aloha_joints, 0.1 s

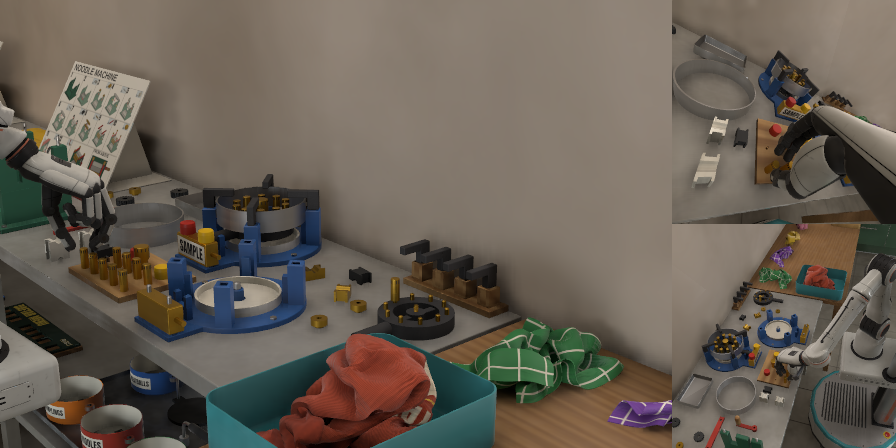R joints -54 8 124 -69 65 100, 443 284 871, 5 -2 -100, 86 -51 5, 24, tips 21 44 177, 34 89 178, 9 89 178, -14 57 94, -30 55 85. Torso joints 436. Base. Camera -455 -1437 1513, 64 70 -31, 74 -68 -1
[-0.943, 0.137, 2.171, -1.196, 1.138, 1.742, 0.18, 0.021, 0.044, 0.177, 0.034, 0.089, 0.178, 0.009, 0.089, 0.178, -0.014, 0.057, 0.094, -0.030, 0.055, 0.085, 0.436, 0.000, 0.000, 0.000]

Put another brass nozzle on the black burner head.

[-0.942, 0.172, 2.180, -1.211, 1.102, 1.798, 0.18, 0.021, 0.044, 0.177, 0.034, 0.090, 0.178, 0.009, 0.089, 0.178, -0.014, 0.057, 0.094, -0.030, 0.055, 0.085, 0.437, 0.000, 0.000, 0.000]
